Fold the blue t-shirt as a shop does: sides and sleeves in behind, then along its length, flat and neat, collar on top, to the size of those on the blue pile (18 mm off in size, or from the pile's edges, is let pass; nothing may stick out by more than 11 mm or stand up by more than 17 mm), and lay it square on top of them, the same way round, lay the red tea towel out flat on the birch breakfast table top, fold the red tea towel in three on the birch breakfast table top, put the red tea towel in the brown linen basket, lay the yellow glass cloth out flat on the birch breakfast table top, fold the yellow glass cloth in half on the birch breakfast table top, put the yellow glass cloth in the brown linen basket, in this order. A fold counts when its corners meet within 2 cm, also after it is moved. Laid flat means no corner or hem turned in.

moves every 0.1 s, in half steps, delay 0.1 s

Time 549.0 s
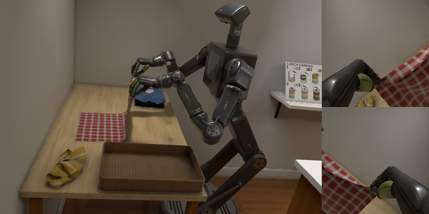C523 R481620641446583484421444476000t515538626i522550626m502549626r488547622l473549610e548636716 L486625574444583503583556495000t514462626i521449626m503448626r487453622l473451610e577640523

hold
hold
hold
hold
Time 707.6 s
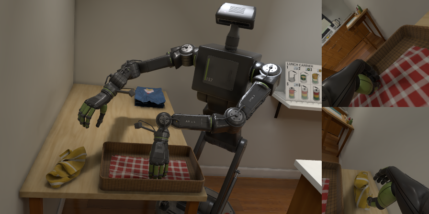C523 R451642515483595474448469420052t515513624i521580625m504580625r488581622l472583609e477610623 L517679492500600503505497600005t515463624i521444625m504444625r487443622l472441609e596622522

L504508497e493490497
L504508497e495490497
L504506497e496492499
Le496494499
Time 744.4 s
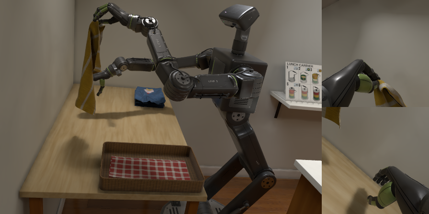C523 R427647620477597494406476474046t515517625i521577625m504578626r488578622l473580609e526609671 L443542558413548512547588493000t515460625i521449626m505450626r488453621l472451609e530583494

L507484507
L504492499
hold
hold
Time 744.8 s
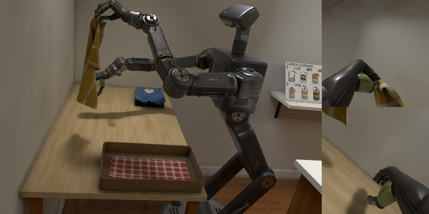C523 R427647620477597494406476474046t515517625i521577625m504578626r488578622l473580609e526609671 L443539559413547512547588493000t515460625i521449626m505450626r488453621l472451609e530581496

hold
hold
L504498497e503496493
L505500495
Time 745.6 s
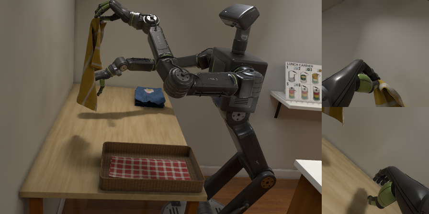C523 R427647620477597494406476474046t515517625i521577625m504578626r488578622l473580609e526609671 L443540559413547512546588493000t515460625i521449626m505450626r488453621l472451609e530581495

hold
hold
hold
hold
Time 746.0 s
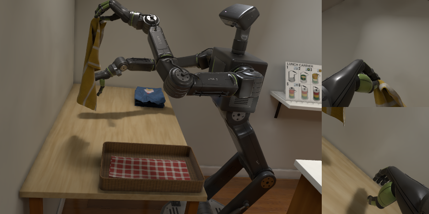C523 R427647620477597494406476474046t515517625i521577625m504578626r488578622l473580609e526609671 L443540559413547512546588493000t515460625i521449626m505450626r488453621l472451609e530581495

hold
hold
hold
hold
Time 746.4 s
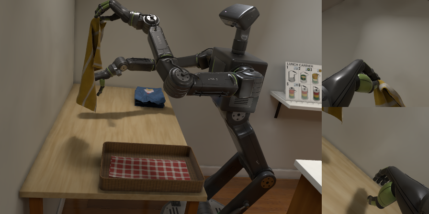C523 R427647620477597494406476474046t515517625i521577625m504578626r488578622l473580609e526609671 L443540559413547512546588493000t515460625i521449626m506450626r488453621l472451609e530581495

hold
hold
hold
hold
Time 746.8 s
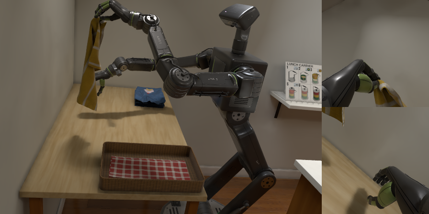C523 R427647620477597494406476474046t515517625i521577625m504578626r488578622l473580609e526609671 L443540559413547512546588493000t515460625i521449626m505450626r488453621l472451609e530581495

hold
hold
hold
hold
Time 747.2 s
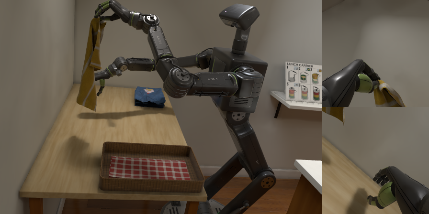C523 R427647620477597494406476474046t515517625i521577625m504578626r488578622l473580609e526609671 L443540559413547512546588493000t515460625i521449626m505450626r488453621l472451609e530581495

hold
hold
hold
hold
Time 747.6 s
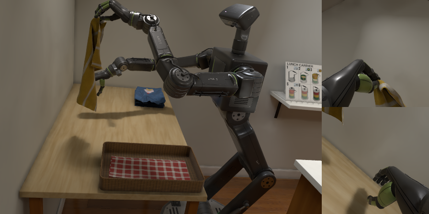C523 R427647620477597494406476474046t515517625i521577625m504578626r488578622l473580609e526609671 L443540559413547512546588493000t515460625i521449626m506450626r488453621l472451609e530581495

hold
hold
hold
hold
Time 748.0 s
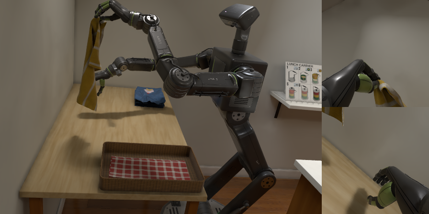C523 R427647620477597494406476474046t515517625i521577625m504578626r488578622l473580609e526609671 L443540559413547512546588493000t515460625i521449626m505450626r488453621l472451609e530581495

hold
hold
hold
hold
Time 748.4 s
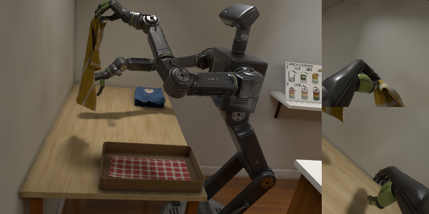C523 R427647620477597494406476474046t515517625i521577625m504578626r488578622l473580609e526609671 L443540559413547512546588493000t515460625i521449626m505450626r488453621l472451609e530581495

hold
hold
hold
hold
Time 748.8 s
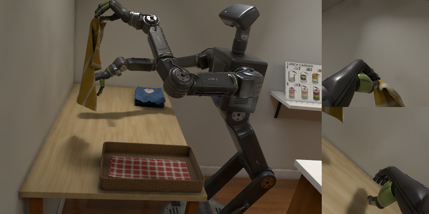C523 R427647620477597494406476474046t515517625i521577625m504578626r488578622l473580609e526609671 L443540559413547512546588493000t515460625i521449626m505450626r488453621l472451609e530581495

hold
hold
hold
hold
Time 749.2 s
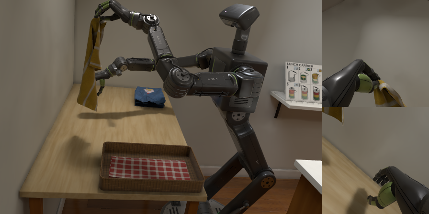C523 R427647620477597494406476474046t515517625i521577625m504578626r488578622l473580609e526609671 L443540559413547512546588493000t515460625i521449626m505450626r488453621l472451609e530581495

hold
hold
hold
hold
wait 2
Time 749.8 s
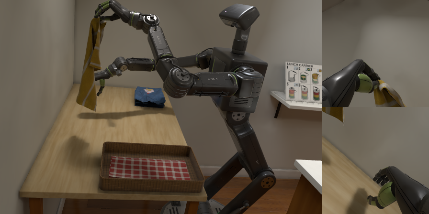C523 R427647620477597494406476474046t515517625i521577625m504578626r488578622l473580609e526609671 L443540559413547512546588493000t515460625i521449626m505450626r488453621l472451609e530581495

hold
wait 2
B499498499
B493491499
L504496499 B484480499
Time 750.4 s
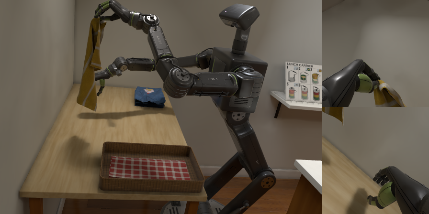C523 R427647620477597494406476474046t515517625i521577625m504578626r488578622l473580609e526609672 L443540559413547512546588493000t515460625i521449626m505450626r488453621l472451609e530581496

B475468499
B469459498
B465454498
B463453498
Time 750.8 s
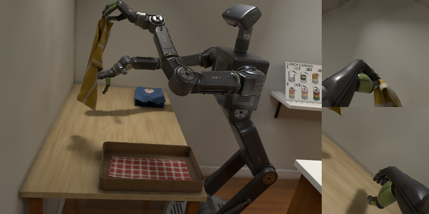C523 R435647634477597494406476475046t515517625i521577625m504578626r488578622l473580609e535609686 L451539572413547513546588493000t515460625i521449626m505450626r488453621l472451609e537580509

B465455498
B471462498
B478471498
B487482499
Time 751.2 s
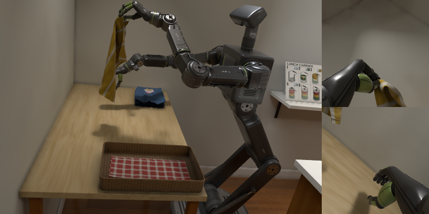C523 R448646657476597494406475476046t515517625i521577625m504578626r488578622l473580609e547609706 L464539596413547513546588492000t515460625i521449626m505450626r488453621l472451609e549581530

hold
hold
hold
hold
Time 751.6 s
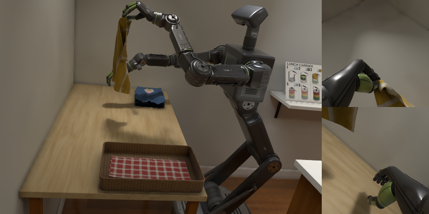C523 R450647662477597494406476476046t515517625i521577625m504578626r488578622l473580609e549609711 L466540600413547513546588493000t515460625i521449626m506450626r488453621l472451609e552581535

hold
hold
hold
hold
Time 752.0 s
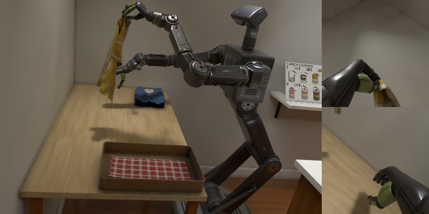C523 R450647661476597494406476476046t515517625i521577625m504578626r488578622l473580609e550609711 L466539600413547513546588493000t515460625i521449626m506450626r488453621l472451609e552581535

hold
hold
hold
L506496501
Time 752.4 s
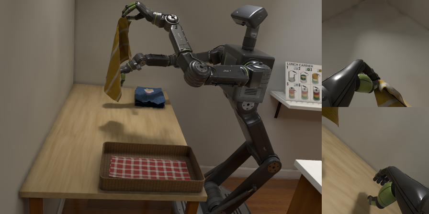C523 R450647661477597494406476476046t515517625i521577625m504578626r488578622l473580609e550609711 L466540600413547513546588493000t515460625i521449626m505450626r488453621l472451609e552581535

hold
hold
hold
R502494500498502502500t500497500i500503500m500503500r500503500l500503500 L505500493500504500500
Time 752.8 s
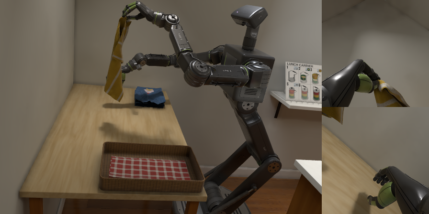C523 R450647662476597494406476476046t515517625i521577625m504578626r488578622l473580609e550609711 L466539600413547513546588493000t515460625i521449626m506450626r488453621l472451609e552581535

R504488501495504505500 L509502491500508498500
R504480501493506507500 L514504486499514496500
R504474501489508510500 L520504485499520496500
R507472503485510510500 L523508480497526494500
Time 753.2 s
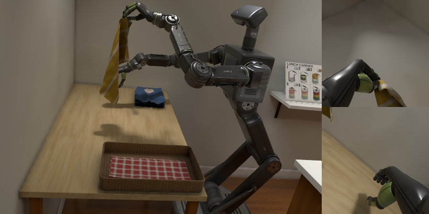C523 R450646662474596492406473478051t515514625i521580625m504580626r488580622l473582609e551609713 L467540599414548517547588491000t515460625i521449626m506450626r488453621l472451609e553581532

R507470505484510513500 L525510478497530494500
R507466505482510513500 L527510480499530494500
R508468503479510511500 L528510482499530492500
R508468503479508509500 L528510484497532492500
